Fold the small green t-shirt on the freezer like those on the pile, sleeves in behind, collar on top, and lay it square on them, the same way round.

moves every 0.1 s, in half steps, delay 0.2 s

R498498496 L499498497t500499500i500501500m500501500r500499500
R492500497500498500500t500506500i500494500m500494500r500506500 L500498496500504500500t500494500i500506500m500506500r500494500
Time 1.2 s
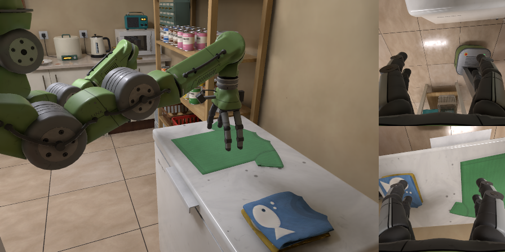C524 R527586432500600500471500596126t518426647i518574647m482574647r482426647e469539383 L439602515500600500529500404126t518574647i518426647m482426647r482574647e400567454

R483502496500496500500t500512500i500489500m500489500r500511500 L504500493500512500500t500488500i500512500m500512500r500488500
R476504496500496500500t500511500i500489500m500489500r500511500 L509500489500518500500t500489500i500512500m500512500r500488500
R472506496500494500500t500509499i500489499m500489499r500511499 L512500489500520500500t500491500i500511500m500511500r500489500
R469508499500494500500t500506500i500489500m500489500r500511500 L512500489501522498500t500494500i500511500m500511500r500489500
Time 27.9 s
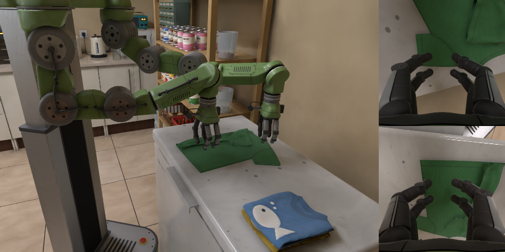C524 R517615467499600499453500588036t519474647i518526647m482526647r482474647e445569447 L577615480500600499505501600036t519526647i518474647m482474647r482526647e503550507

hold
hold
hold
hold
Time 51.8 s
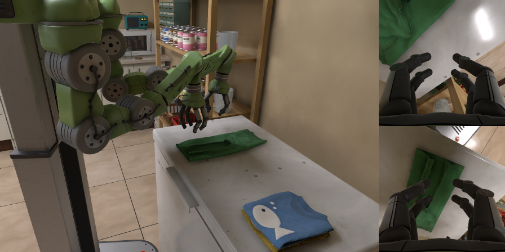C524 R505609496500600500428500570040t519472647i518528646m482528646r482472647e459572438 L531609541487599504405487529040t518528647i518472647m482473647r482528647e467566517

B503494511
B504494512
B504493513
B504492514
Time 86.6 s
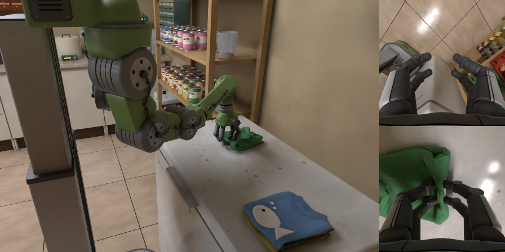C524 R542632506510599505411511456003t518488643i518507641m482509642r482489643e493580440 L402622584497600509540493591040t518528647i518472647m482472647r482528647e423583508

Rt500511496i500487494m500484493r500517492
R503508499t500512496i500485494m500483493r500518492
R503506499t500514494i500481491m500479490r500522490
R504506498t500519490i500474485m500473484r500529484
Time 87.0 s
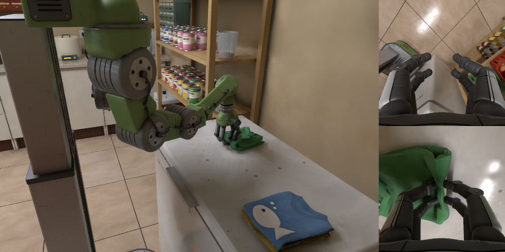C524 R543632506510599505411511456002t518489644i518508642m482509643r482489643e494580440 L402622584497600509540493591040t518528647i518472647m482472647r482528647e423583508

R504508498t500521489i500472484m500471483r500531483
R504506498r500531482
hold
Ri500472483m500470483
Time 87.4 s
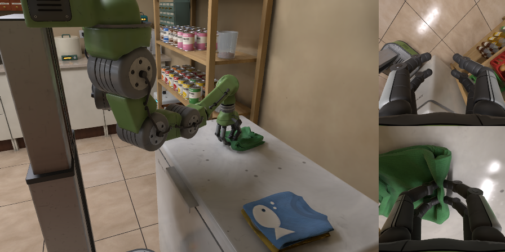C524 R544632507510599505411511456002t518490644i518507643m482509643r482490644e494580441 L402622584497600509540493591040t518528647i518472647m482472647r482528647e423583508

hold
R499506497
Rm500470482
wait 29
R499502497
R499496497499500502500
R501492498498500503500
R501488498
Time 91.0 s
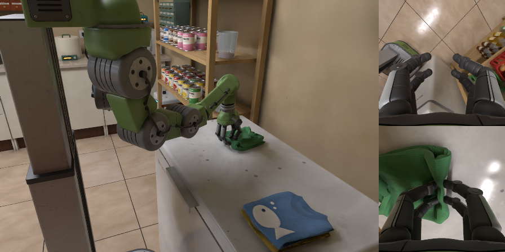C524 R544631507509599504411510456002t518490644i518507643m482509643r482490644e495579441 L402622584497600509540493591040t518528647i518472647m482472647r482528647e423583508

R501484498499500502500
R501480498499500502500
R501480498
R501480498499500502500
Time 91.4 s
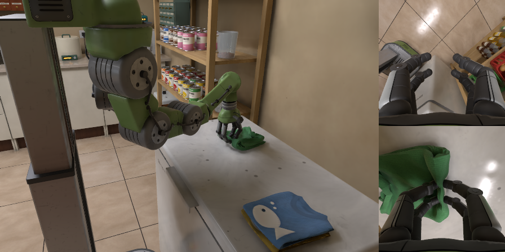C524 R544629507507600503411508456002t518490644i518507643m482509643r482490644e496577442 L402622584497600509540493591040t518528647i518472647m482472647r482528647e423583508

R503478499498500503500
R506476499498500503500
R507474500500500504500
R508472503500500504500
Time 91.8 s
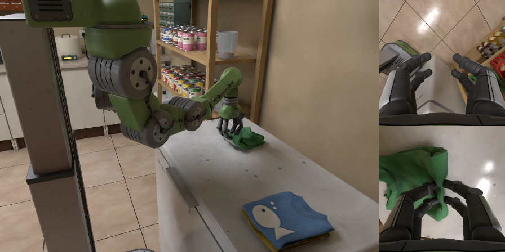C524 R545624507506600502411506456002t518490644i518507643m482509643r482490644e497574443 L402622584497600509540493591040t518528647i518472647m482472647r482528647e423583507

R509470504498500503500
R511468502498500503500
R512466503
R511468505499500502500
